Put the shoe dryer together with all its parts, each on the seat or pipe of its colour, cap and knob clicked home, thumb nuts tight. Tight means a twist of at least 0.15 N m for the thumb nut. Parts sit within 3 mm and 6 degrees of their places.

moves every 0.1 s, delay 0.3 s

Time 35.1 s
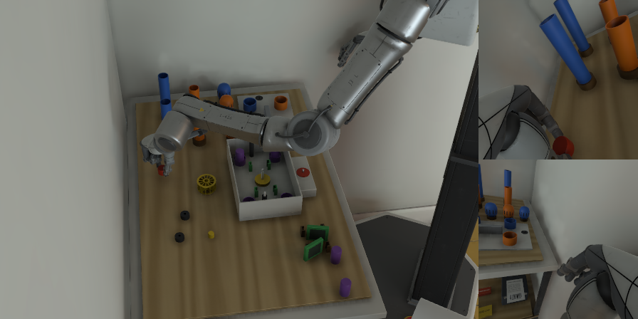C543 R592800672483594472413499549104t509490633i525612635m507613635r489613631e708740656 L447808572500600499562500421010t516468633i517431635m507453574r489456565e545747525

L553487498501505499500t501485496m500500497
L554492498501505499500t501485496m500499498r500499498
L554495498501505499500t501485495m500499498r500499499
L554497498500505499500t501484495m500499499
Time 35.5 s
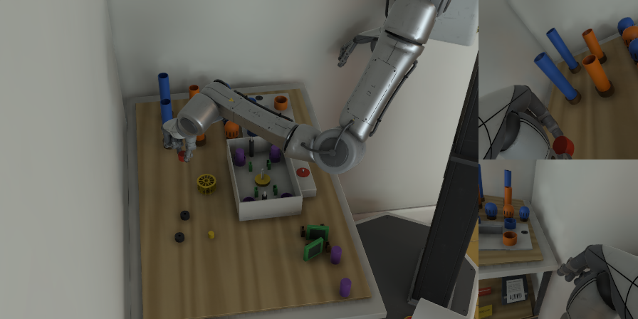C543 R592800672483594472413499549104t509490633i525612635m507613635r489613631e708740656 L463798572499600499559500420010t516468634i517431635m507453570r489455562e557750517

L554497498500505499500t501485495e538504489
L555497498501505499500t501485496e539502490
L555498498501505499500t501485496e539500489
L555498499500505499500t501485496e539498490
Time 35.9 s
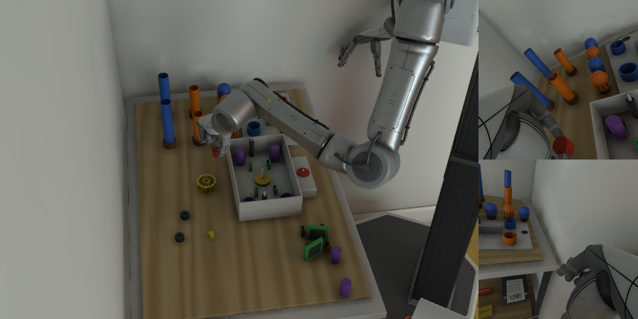C543 R592800672483594472413499549104t509490633i525612635m507613635r489613631e708740656 L486795571499600499554500416010t516468634i517430635m507452568r489453560e575752508

L555499498500505499500t501485496e539496491
L555501498501505499500t501485496e540494492
L554504498501505499500t501485496e541493493
L551509498500505499500t501485495e539492496
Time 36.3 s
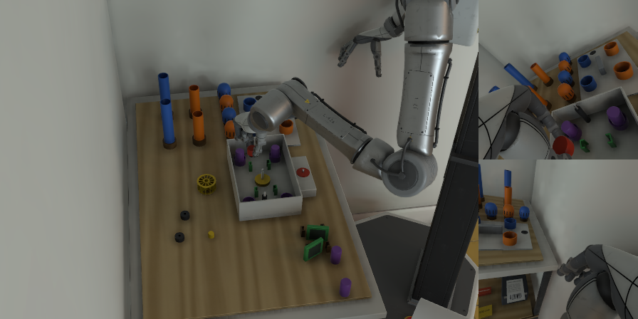C543 R592800672483594472413499549104t509490633i525612635m507613635r489613631e708740656 L509793571499600499548500412011t516468634i517431635m507452568r489453560e594752503

L545515499500504499500t501485495e535492499
L531520499501503499500t501485495e523495501
L517522498501503499500t501485496e511499503
L507515498t501485496e502501504
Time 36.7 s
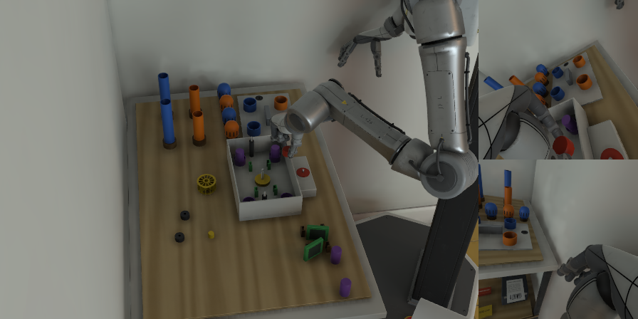C543 R592800672483594472413499549104t509490633i525612635m507613635r489613631e708741656 L532795571499600500541500409011t516468634i517431635m507452568r489453560e614748499

L502506498t501485496e499502503
Lt501485496e497503503
Lt501485496
L500502499t501485496
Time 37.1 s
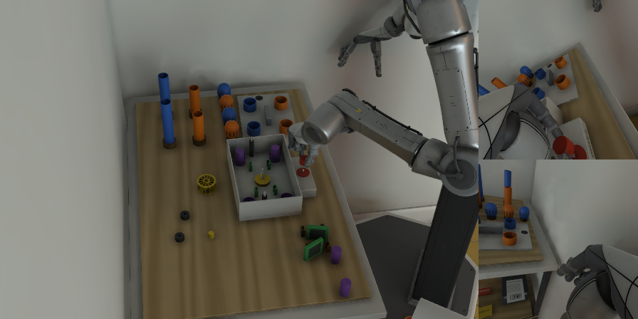C543 R592800672483594472413499549104t509490633i525612635m507613635r489613631e708741656 L541803571500600500538500407011t516468634i517431635m507452568r489453560e621746499

L499510499499500501500t501485496
L499518498t501485496
L500520498t501485496
L500516499t501485495
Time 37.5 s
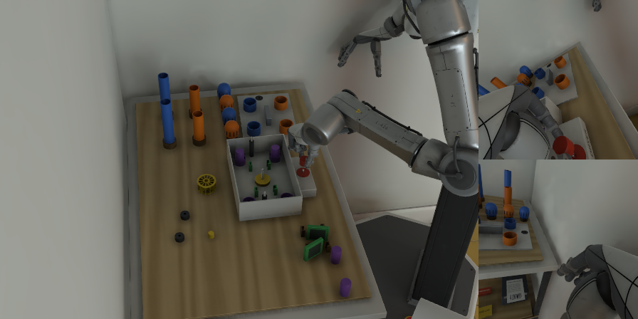C543 R592800672483594472413499549104t509490633i525612635m507613635r489613631e708741656 L541803571500600500538500407011t516468634i517431635m507452568r489453560e621746499

L501509499t501485495
Lt501485496
Lt501484496
Lt501484496
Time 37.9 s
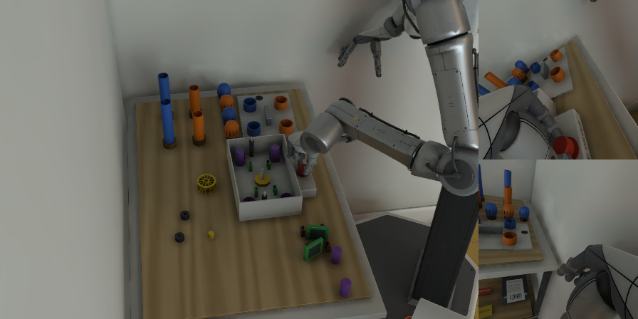C543 R592800672483594472413499549104t509490633i525612635m507613635r489613631e708741656 L541811570500600499538499407011t516468634i517431635m507452568r489453560e621747500

Lt501488497i502511497
L501501499t500496499i500504499
L501499499t500501500i500499500
hold
L500500498t500501500i500499500
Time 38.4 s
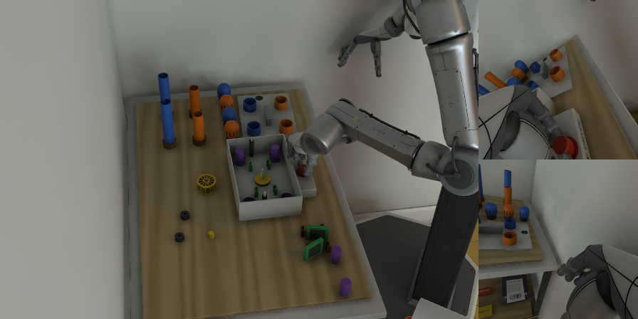C543 R592800672483594472413499549104t509490633i525612635m507613635r489613631e708741656 L541811570499600499538500407011t516468634i517431635m507452568r489453560e621747500

hold
L500498499t500502500i500498500
L500490499t499502500i500498500
L500483501
L495488511t500502500i500498500m500501505r500502505
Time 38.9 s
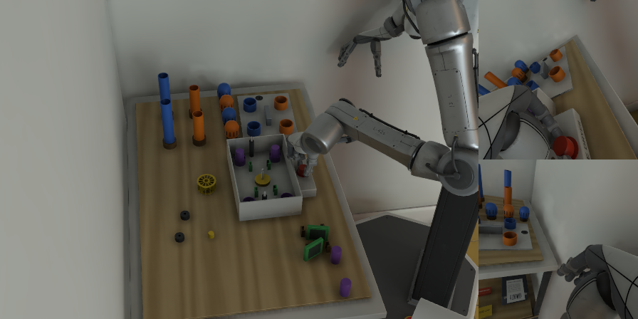C543 R592800672483594472413499549104t509490633i525612635m507613635r489613631e708741656 L541811570500600499538500407014t515470634i517428635m507452568r489453560e621747500

L490496520m500501506
L492502515t500502500m500500508r500501506
L497504505m500500507r500501506
L501506498i500499500m500500502r500501505
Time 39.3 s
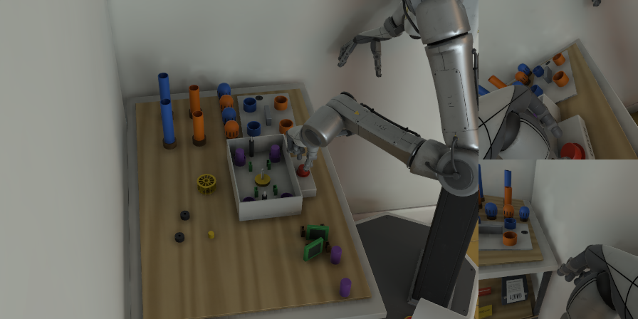C543 R592800672483594472413499549104t509490633i525612635m507613635r489613631e708741656 L540806573500600500538500407017t515472634i517426635m507452569r489454561e620748501

L501508498m500500502r500501504
L501509498m500500502e500504508
L501511498e501504508
L501513498t500501501e500503505
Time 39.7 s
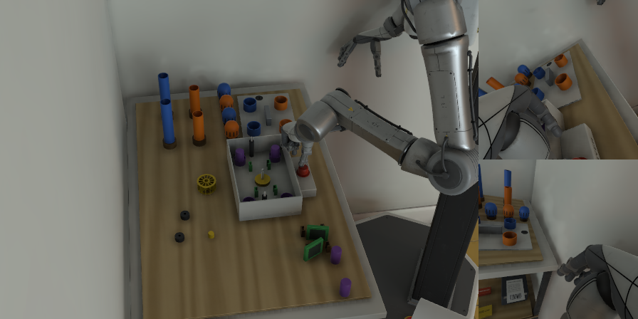C543 R592800672483594472413499549104t509490633i525612635m507613635r489613631e708741656 L538807577500600499538500407019t515474634i517425635m507453577r489456569e617750504

L501514498m500500501
L501508498t500501502
L501501498
L501492499
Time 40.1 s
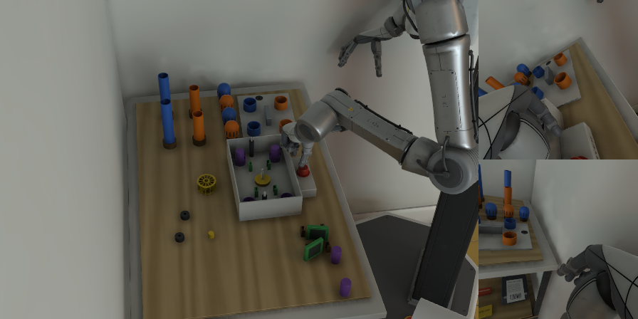C543 R592800673483594472413499549104t509490633i525612635m507613635r489613631e708741656 L538807577500600498538498407019t515474633i517424635m507453579r489456571e617751505

L501485498
L502487498
Lt500499499
hold
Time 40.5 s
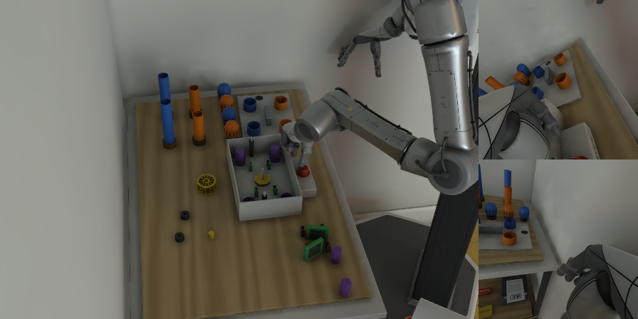C543 R592800672483594472413499549104t509490633i525612635m507613635r489613631e708741656 L538806577500600498538498407020t514475635i517424635m507453580r489456571e617751504

hold
hold
hold
L497487498500496500500t499505500i499496500
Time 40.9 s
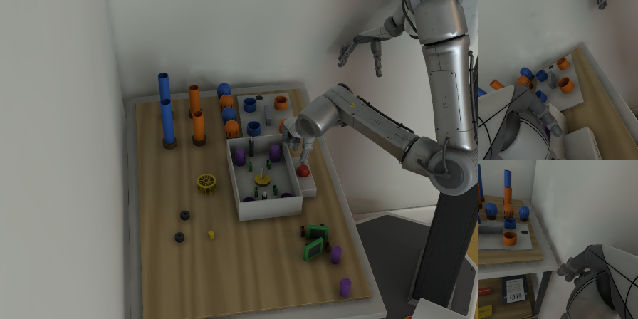C543 R592800672483594472413499549104t509490633i525612635m507613635r489613631e708741656 L538803577500600499538500407019t515474634i517424635m507453580r489456571e617750503

L492475497500491500500t499508500i500492500
L479476494500488500500t498511500i499490500e492510516
L465484492500486500500t498511500i500489500
L455494490500485500500t498510500i500490500
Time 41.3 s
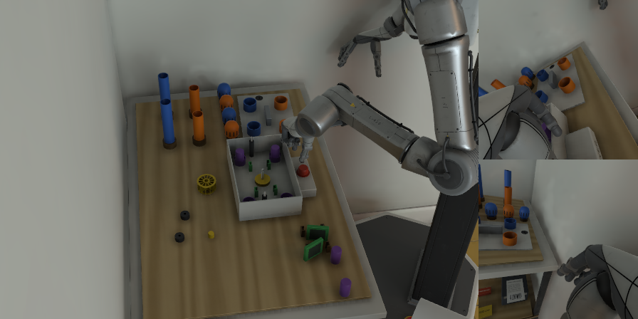C543 R592800672483594472413499549104t509490633i525612635m507613635r489613631e708741656 L537801577500600499540500408020t514475634i517423635m507453580r489457571e617750504

L451502489500484500500t499507500
L451505488500484500500
L451505488500484501500
L451505489500484501500
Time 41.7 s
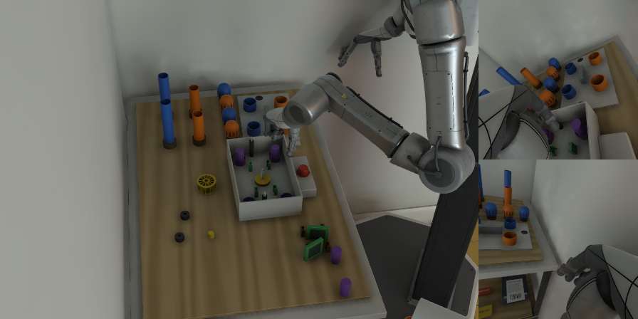C543 R592800672483594472413499549104t509490633i525612635m507613635r489613631e708741656 L524793574500600500557500418040t512488634i516410635m507453580r489456571e611754509

L451506489500484501500e467510527
L451506489500485501500e466508527
L452508489499485501500
L458516490499485501500
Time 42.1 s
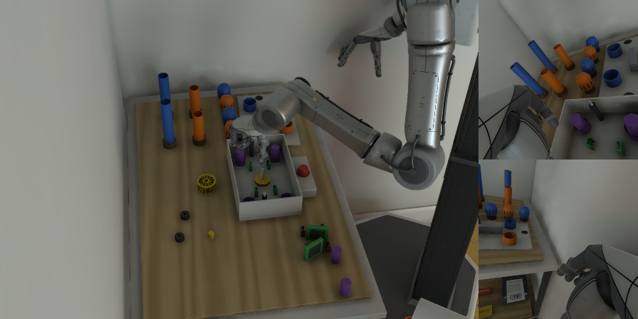C543 R592800672483594472413499549104t509490633i525612635m507613635r489613631e708740656 L502795569501600500575500434046t512492634i516407635m507453580r489456571e598759517

L466524492500486501500
L480527495500488501500
L492526497499491501500e497502514
L498517498499495501500e499501506
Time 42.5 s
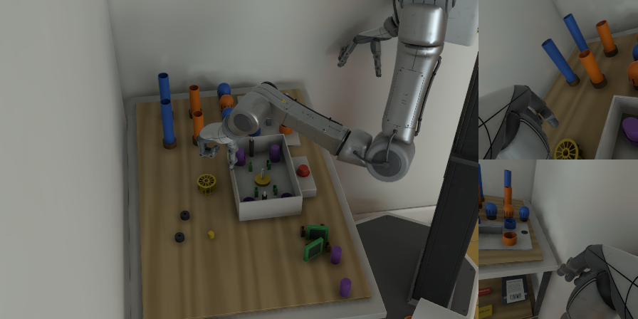C543 R592800672483594472413499549104t509490633i525612635m507613635r489613631e708740656 L481800565501600501588499453046t512492634i516407635m507453580r489456571e585761527

Le499500503
L501501499
hold
L501502499i500502500
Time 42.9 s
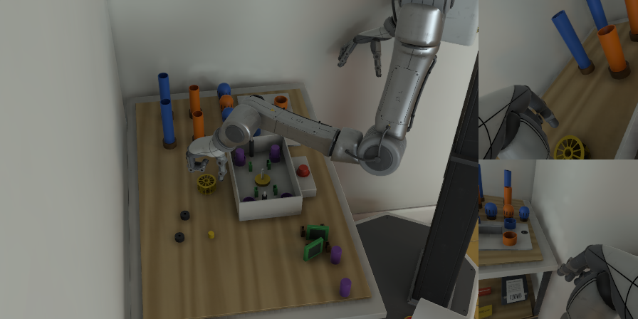C543 R592800672483594472413499549104t509490633i525612635m507613635r489613631e708740656 L475809564501600500594499465046t512492634i516407635m507453580r489456571e583762532

L500507498t501497500i500506500
L500513498499499501500
L500515499i500505500
L501513499t501497500i500505500
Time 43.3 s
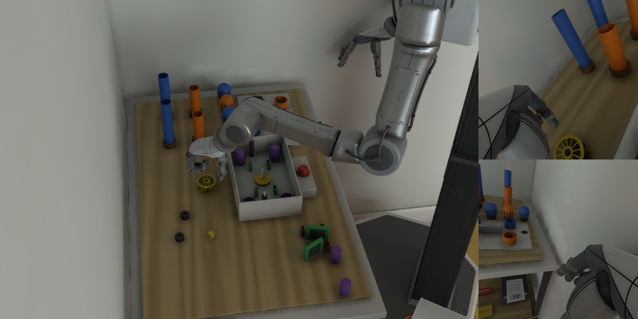C543 R592800672483594472413499549104t509490633i525612635m507613635r489613631e708740656 L475810564500600500594500466045t512492634i516407635m507453580r489456571e583762532

L501509499i500505500
L501507498i500505500
Lt500498500i500505500
Lt501497500i500505500
